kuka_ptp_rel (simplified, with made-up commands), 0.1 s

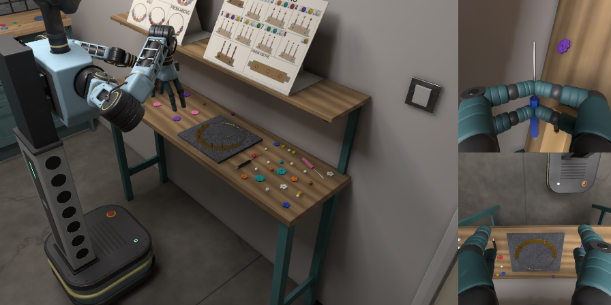R joints 65 110 -28 135 125 -109 -54, 251 -350 1071, 0 1 -100, 0 100 1, 112, tips 19 -66 131, 19 66 131, -19 66 131, -19 -66 131. L joints 56 67 -74 124 -160 37 -95, 556 168 911, 81 -35 -46, -55 -22 -80, 0, tips 19 5 107, 19 -5 107, -19 -8 109, -19 8 109. Torso joints 633. Base. Camera -402 -1379 1706, 55 60 -58, 74 -67 1

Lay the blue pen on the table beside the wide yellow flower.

L: PTP_REL {A1 -8.16, A2 0.65, A3 8.15, A4 0.37, A5 -0.87, A6 -2.20, A7 1.99}
